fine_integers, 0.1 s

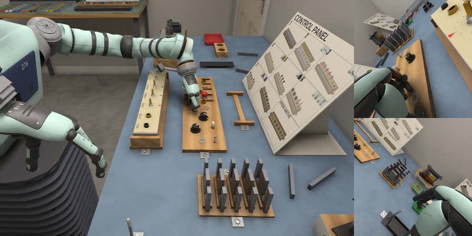R 397 -330 196, -1 0 -100, 100 0 -1, 81, tips 13 -10 103, 18 89 104, 3 90 105. L 595 109 -2, 2 -4 -100, -41 91 -5, 17, tips 14 -19 91, 14 -60 91, 5 -37 62. Base. Camera 563 -573 457, -2 81 -59, 100 1 -1
39727,-33040,19573,-22197,-22153,38,8060,1261,-1034,10330,1782,8898,10428,339,8962,10528,59465,10913,-187,-6520,30623,-746,1697,1362,-1877,9052,1402,-5982,9148,513,-3687,6206,0,0,0

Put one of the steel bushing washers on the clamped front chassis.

39676,-33025,19602,-22198,-22154,33,8060,1258,-1031,10331,1785,8896,10429,337,8961,10529,59449,10845,-531,-6533,30621,-743,1695,1365,-1854,8999,1380,-5929,9168,515,-3686,6196,17,0,1
